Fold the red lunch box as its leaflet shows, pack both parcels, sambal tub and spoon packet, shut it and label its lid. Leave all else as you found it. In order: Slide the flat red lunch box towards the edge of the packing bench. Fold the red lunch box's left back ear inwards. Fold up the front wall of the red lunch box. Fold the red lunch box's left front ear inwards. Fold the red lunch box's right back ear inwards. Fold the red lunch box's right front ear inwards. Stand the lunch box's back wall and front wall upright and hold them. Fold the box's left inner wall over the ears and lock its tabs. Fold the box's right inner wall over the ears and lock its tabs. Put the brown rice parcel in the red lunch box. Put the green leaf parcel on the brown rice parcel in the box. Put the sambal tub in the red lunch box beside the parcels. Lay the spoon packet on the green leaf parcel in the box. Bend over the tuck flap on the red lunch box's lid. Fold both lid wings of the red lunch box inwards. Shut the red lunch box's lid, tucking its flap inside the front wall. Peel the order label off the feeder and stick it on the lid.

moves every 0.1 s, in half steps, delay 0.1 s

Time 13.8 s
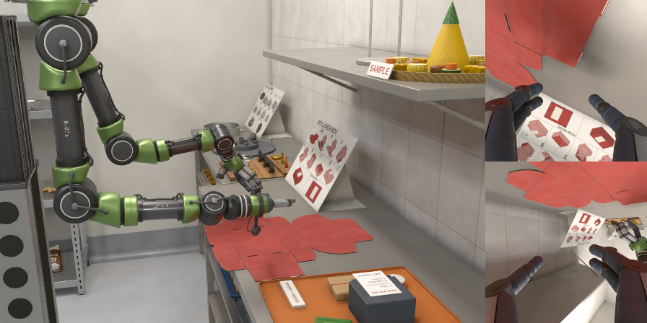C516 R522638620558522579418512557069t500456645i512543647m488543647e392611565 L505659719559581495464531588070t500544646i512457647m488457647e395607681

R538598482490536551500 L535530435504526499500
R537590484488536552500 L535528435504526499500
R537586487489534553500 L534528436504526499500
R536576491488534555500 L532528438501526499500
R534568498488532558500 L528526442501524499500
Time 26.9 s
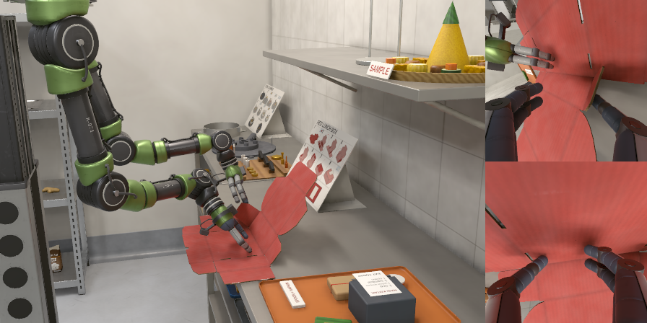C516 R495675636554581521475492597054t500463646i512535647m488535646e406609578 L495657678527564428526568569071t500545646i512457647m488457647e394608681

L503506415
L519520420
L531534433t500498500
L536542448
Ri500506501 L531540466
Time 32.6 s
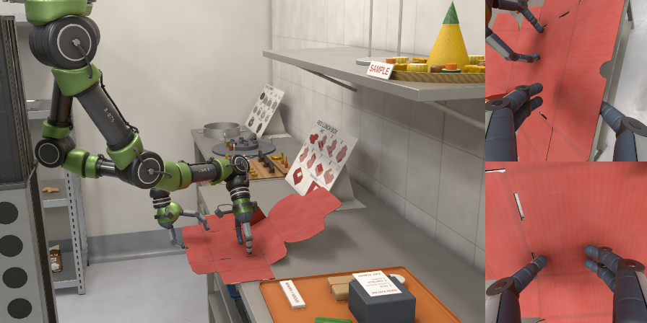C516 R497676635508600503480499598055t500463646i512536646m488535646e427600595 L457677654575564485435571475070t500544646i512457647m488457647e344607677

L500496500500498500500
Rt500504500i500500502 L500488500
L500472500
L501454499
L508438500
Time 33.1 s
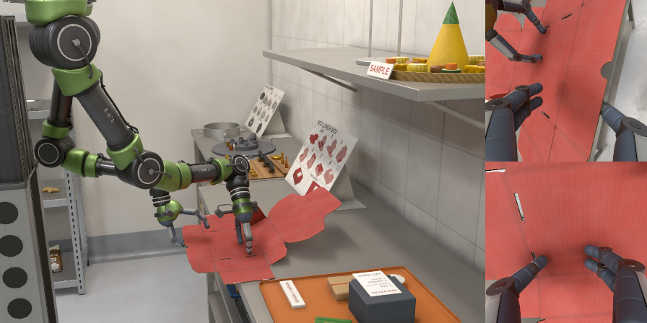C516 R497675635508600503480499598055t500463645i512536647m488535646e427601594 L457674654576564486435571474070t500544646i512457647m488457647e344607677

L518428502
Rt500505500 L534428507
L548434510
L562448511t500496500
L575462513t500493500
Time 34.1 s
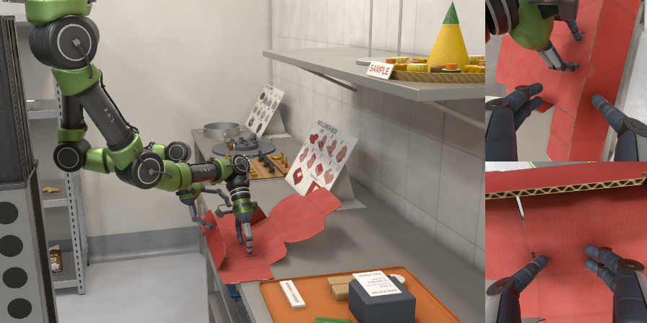C516 R497675635508600503481498598055t500463645i512536647m488535646e427601594 L476659658575565486434571474072t500546645i512457647m488457647e359610674

Lt500491499
L510508502
Rt500504501 Lt500497500
Lt500499500
Lt500500501
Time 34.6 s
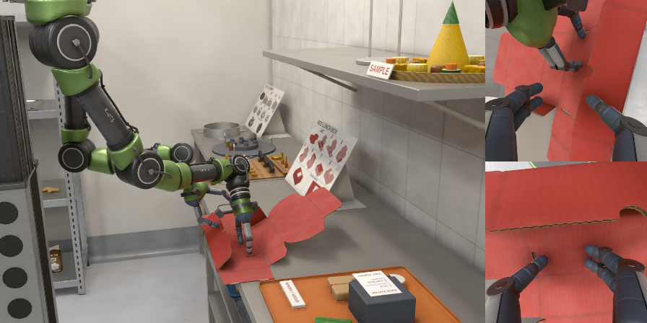C516 R497675635508600503481498598055t500464646i512536647m488535646e427600594 L479660658575565486434571474065t500539645i512457647m488457647e363610674

Ri500499501 Lt500501501
Rt500504500 Lt500502501
L499500499
L487494498t500503501
L463490493
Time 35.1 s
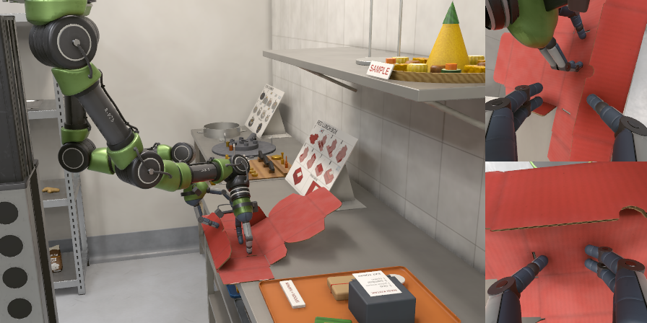C516 R497675635508600503481499598055t500464646i512536647m488535646e427600595 L479660658575565486434571474066t500540645i512457647m488457647e363610674

L433488486t500504500
L413498485501504499500
Ri500498500 L407512491503508497500t500503500
L418520505504520496500t500502500
Rt500503499 L435518524507534493500t500501500
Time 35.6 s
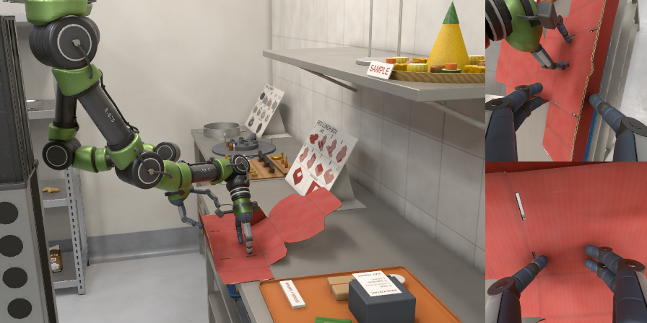C516 R497675635508600503481499598054t500464646i512536647m488535646e427600595 L464659656575564485434572476070t500544646i512457647m488457647e350608675

L450512538509546489500t500499500
L460508542510552488500
Ri500498501 L464506541513554488500
L470504538513556488500
Rt500504501 L477504537515558486500
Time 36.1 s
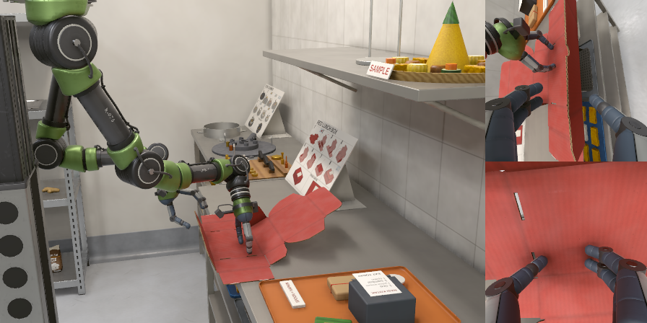C516 R497676635508600503481499598055t500463645i512536646m488535646e427600595 L454661663572560465437578503070t500544646i512457647m488457647e341606669

Ri500498502 L483504538515560486500
L490504536515564486500
Ri500497502 L494506535515566486500
L499506534516568485500
L500504533516568485500
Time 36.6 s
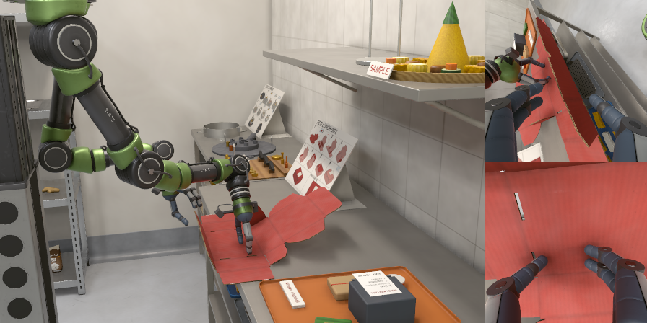C516 R497675635508600503481499598055t500463646i512536647m488535646e427600595 L451662671557558441454581536070t500544646i512457647m488457647e348607664

L500504530516568485500
Ri500498501 L499504528516568485500
L499504525515560486500
L498502521512546489500
L498502515507530493500
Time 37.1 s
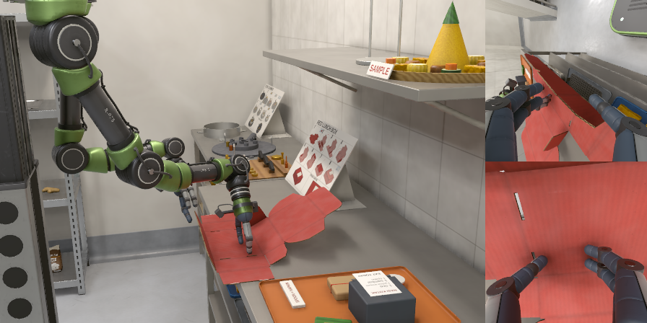C516 R497675635508600503481498598055t500463646i512535647m488535646e427600594 L450663676532560427485579559070t500544646i512457647m488457647e358610667

hold
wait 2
Ri500498500
hold
L501500499
L506504497
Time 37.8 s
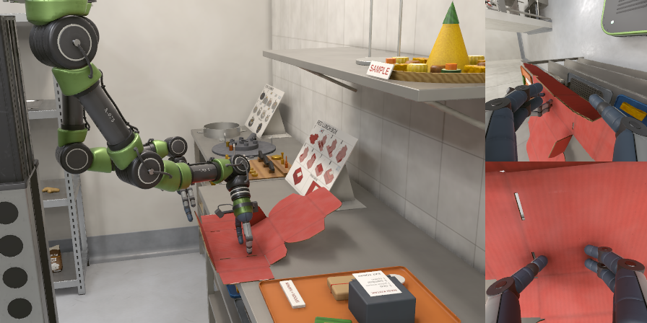C516 R497675635508600503481499598055t500463645i512536647m488535646e427600595 L450663678526561425493578562070t500544646i512457647m488457647e361610668

L513508496500502500500
L529504493
L544494492
L564484493500502503500
L575478493500504506500
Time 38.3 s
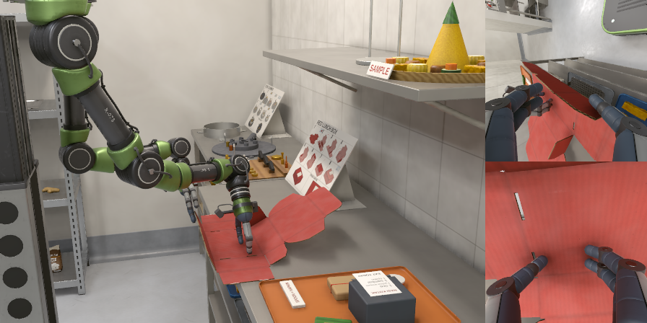C516 R497676635508600503481499598055t500463645i512536646m488535646e427600595 L454663677525561425493578562070t500544646i512457647m488457647e364610670

L581478482498506510500
L579482468497506514500
Ri500497501 L570488449497508517500
L556492434497508517500
Rt500505500 L534500422497508517500
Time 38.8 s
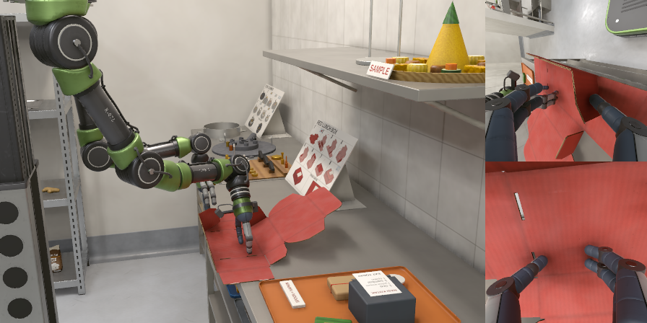C516 R497676635508600502481499598055t500463646i512536646m488535646e427600595 L469660673518562423490579561070t500544646i512457647m488457647e379610676

L512506416497508514500
L488516419498506510500t500499499
L470520427
L464520446
L469516466
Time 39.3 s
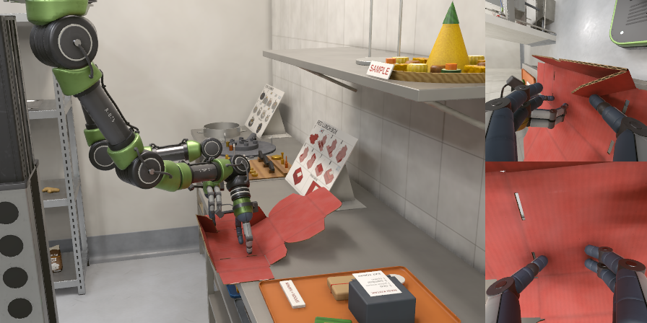C516 R497676635508600503481499598055t500463645i512536646m488535646e427600595 L471661657509562422485578560070t500544645i512457647m488457647e384610676

L481510482
hold
Ri500497501
Lt500501501
hold
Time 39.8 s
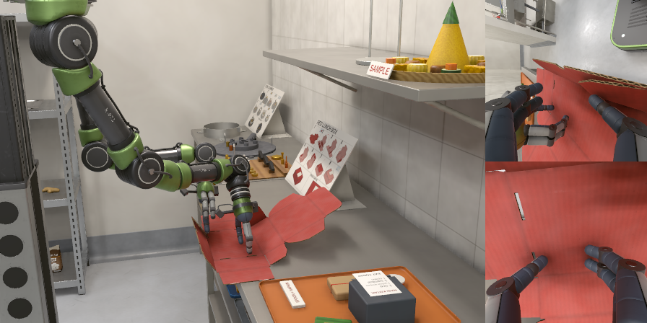C516 R497676635508600503481499598055t500463645i512536646m488535646e427600595 L467663652509562422485578560069t500543645i512457647m488457647e379610674

hold
Ri500496501
Ri500496502
R500500500500500500500 Lt500502500
hold
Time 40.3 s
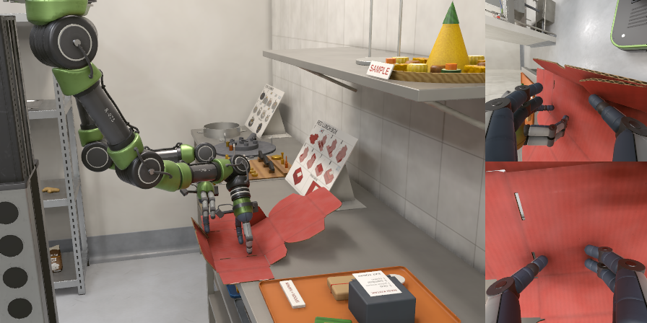C516 R497675635508600503481499598054t500464645i512536647m488535646e427600595 L467663652509562422485578560069t500543646i512457647m488457647e379610674

Rt500503500
Rt500498500
Rt500496500i500499500
hold
R499498499500500500500i500500499
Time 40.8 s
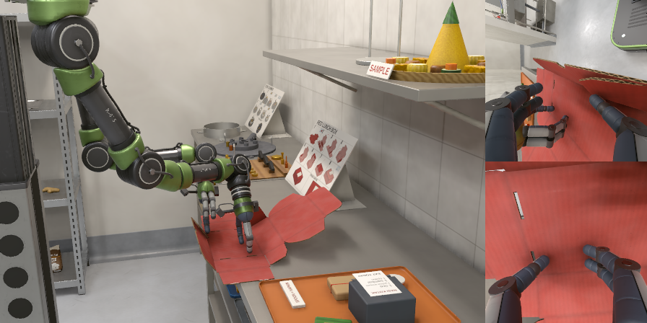C516 R497675636507600503481498598052t500465646i512534648m488535646e427601595 L467663652509562422485578560070t500544646i512457647m488457647e379611674

hold
R499498499i500501499
Ri500502499
hold
Rt500495500i500506500m500504500 L500498500t500496500i500505500m500505500
Rt500492500i500508500m500508500 L510494507t500495500
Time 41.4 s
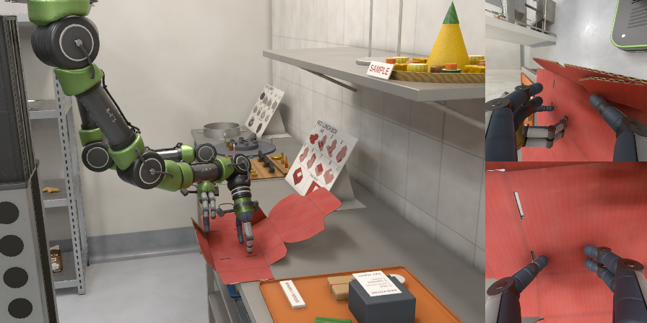C516 R497675636507600503481498598054t500464646i512535646m488535646e427600595 L467664652508562422485578560070t500544646i512457647m488457647e379611674

L522488521
L534480548499498499500t500495500i500505500m500505500
Rm500502500 L534476575500498494500i500503500m500503500
L516480597502494490500t500491499i500508499m500508499
Ri500501500 L493476602503494486500t500485497i500512498m500512498
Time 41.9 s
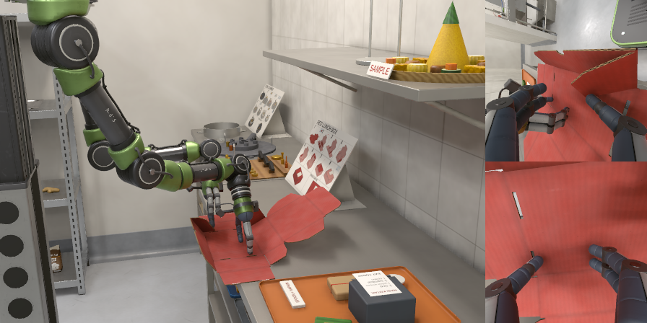C516 R497675636507600503481498598069t500456646i512542646m488543646e427600595 L472661659510561421486579560058t500538646i512463647m488463647e384610676

L486448579503494489500t500501500i500500499m500500499
R496500498 L488420546506500492500t500505501i500496501m500496501
R496504496500500497500 L504426507520516487500
R498502491503498497500 L518452481538532479500i500497501m500497501
R506484483509498498500 L531486463551542472500i500499500m500499500
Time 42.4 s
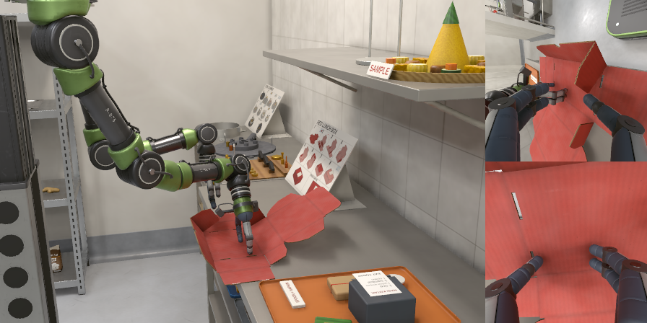C516 R497675636507600503481498598069t500456646i512543646m488543646e427601594 L471650674515564424491577563053t500536646i512465647m488465647e383610677

R522462471521496499500 L537512455556546470500
R543446449538490503500 L537534449556548467500
R559438429554484505500 L539548445555550465500
R570442414562478505500 L538554443554552464500
R577452407566474504500 L537556446551550464500
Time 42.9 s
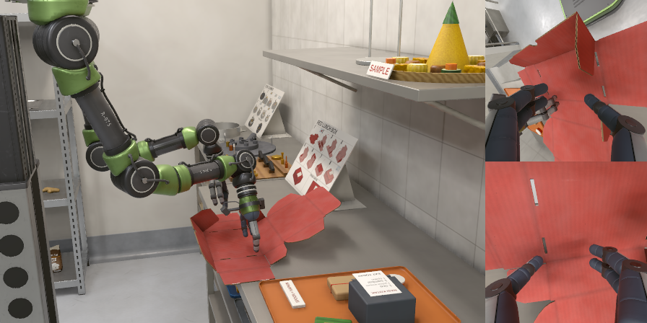C516 R503669629506598521476481595069t500456646i512543646m488543646e424604585 L479653666510585449529547584055t500536646i512465647m488465647e382610674

R580464401567470496500 L539554453548546464500
R579476403566470488500 L537556463542540469500
R567490419566472486500 L525564477528526477500
R553502440564478487500 L510570488
R535520467553486489500 L502568496
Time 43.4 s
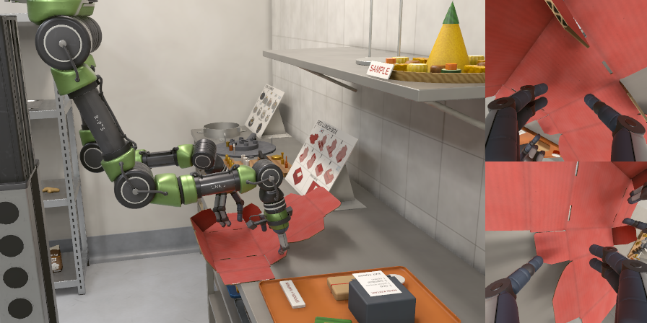C516 R519661612498577564458441569069t500456646i512543646m488543646e428605572 L487665657518595474561509578055t500537646i512465647m488465647e380610672

R520530487537492493500 L497556500
R506534500 L499540501500500500500
R500528506 L497524503
R497516506503500500500 L496516501
hold
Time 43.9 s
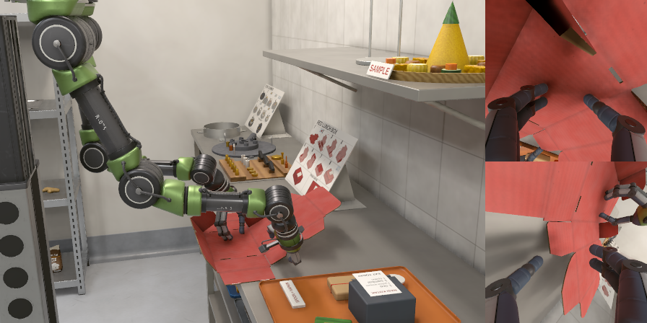C516 R523666608495559581451428549069t500456646i512543646m488543646e433603568 L488675657521595476563506578053t500535645i512464647m488465647e380610672

hold
R500502500 Lt500502501
Lt500503501
hold
R497500506 Lt500504501
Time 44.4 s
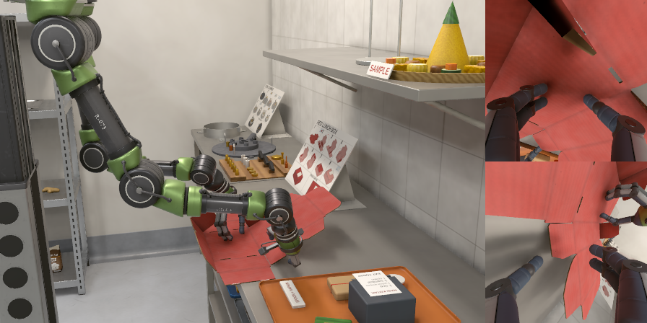C516 R523668608495558581451428549069t500456646i512543646m488543646e433603568 L488675657521595477563505578053t500535645i512464646m488465647e381610672

R497500514
R493502531
R488502546499498499500 Lt500505501
R482498552
R474490546496498498500
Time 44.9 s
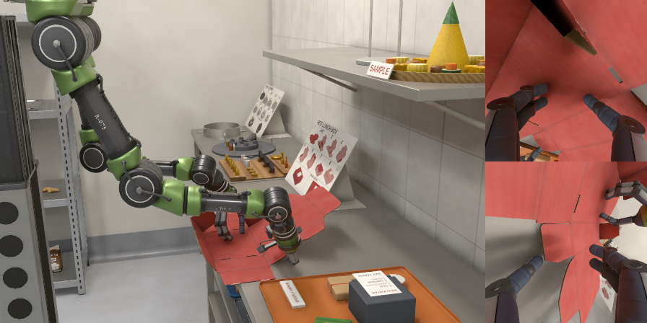C516 R522668613495559581451428549069t500456646i512543646m488543646e433603569 L488675657521595477563505578054t500535645i512464646m488465647e381610672

R465476535492498497500 Lt500506501
R455462522489500497500
R445452521489500497500
R438448527
R439454543 Lt500507502i500500501
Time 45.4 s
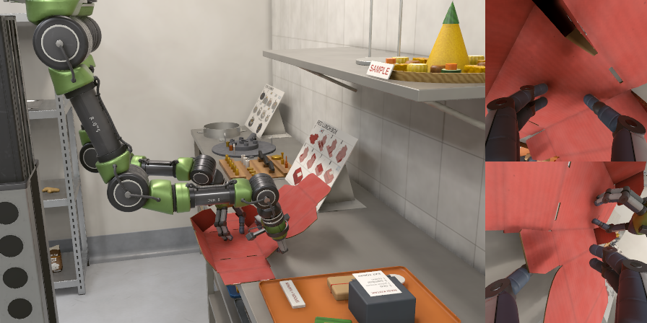C516 R514662619496564577449432553070t500455645i512543646m488543646e424606571 L487675657521595477563505578054t500535645i512465646m488465647e380610672

R442466561
R455486577t500502500
R467506585
R483526584t500503500 Lt500507501
R497544576
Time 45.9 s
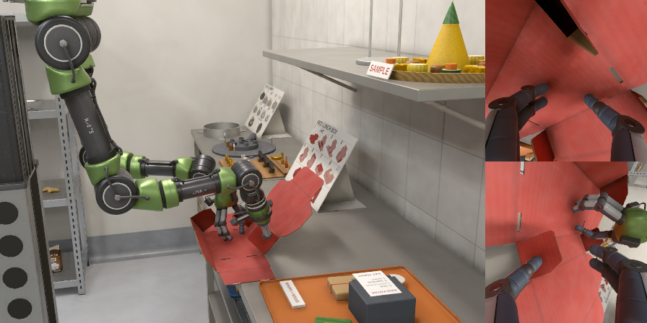C516 R504658633496564576449433554071t500455645i512543646m488543646e416608572 L487675657521595477563505578054t500536646i512465647m488465647e380610672

R508548558
R510542540
R508530523 Lt500508501i500499501
hold
Rt500499500
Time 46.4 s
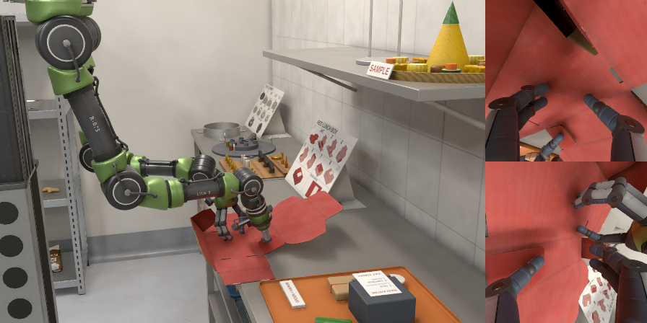C516 R505666642496564577449433553067t500458645i512543646m488543646e420607576 L487675657521595477563505578054t500536646i512465647m488465647e380610672

Rt500498500 Li500498500
hold
Rt500497500
Lt500509500
Rt500496500
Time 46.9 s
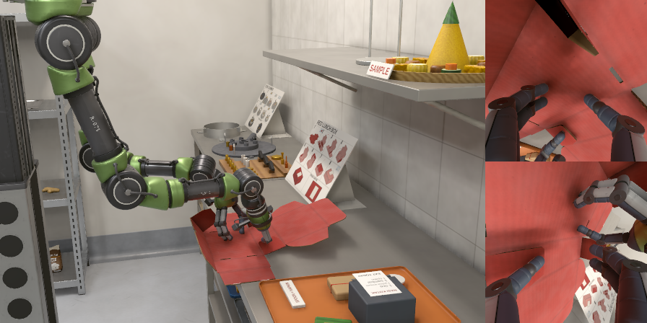C516 R505666643496564577449433554067t500458645i512543646m488543646e420607576 L487675657521595477563505578054t500536646i512465647m488465647e380610672

R497496497
R495486491t500496501 Li500497501
R493470474t500496501
R491452452 Li500497501
R497448426
